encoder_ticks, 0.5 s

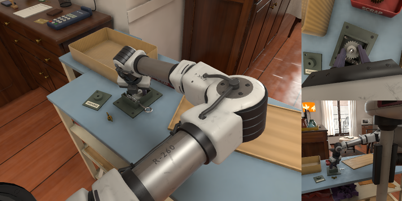R joints 14 99 -101 104 -105 63 59, 708 354 41, 32 25 -92, 59 -80 -1, 38. Torso joints 576. Base. Camera 340 -130 576, 48 54 -70, 72 -70 -5
2205,3171,894,3233,858,2765,2725,38,576,0,0,2048

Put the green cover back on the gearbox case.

2212,3201,931,3234,903,2790,2706,38,576,0,0,2048
